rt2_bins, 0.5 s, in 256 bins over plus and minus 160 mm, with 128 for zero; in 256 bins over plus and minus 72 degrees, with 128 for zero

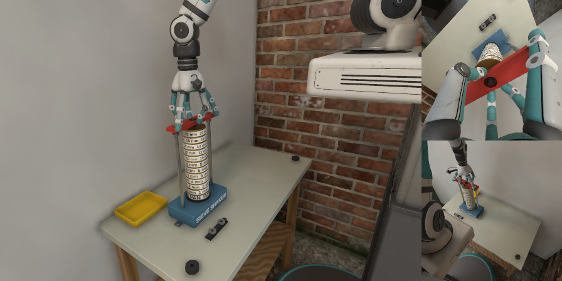R 499 226 336, 0 0 -100, 100 1 0, 39, tips 0 -28 146, 96 -31 142, 16 22 146, -16 22 146, -90 -30 145. Base. Camera 20 763 543, 56 -74 -37, -81 -59 -4

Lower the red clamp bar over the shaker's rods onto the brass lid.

0 128 129 121 128 128 128 217 128 128 128 128 128 128 128 128 128 128 128 128 128 128 128 128 128 128
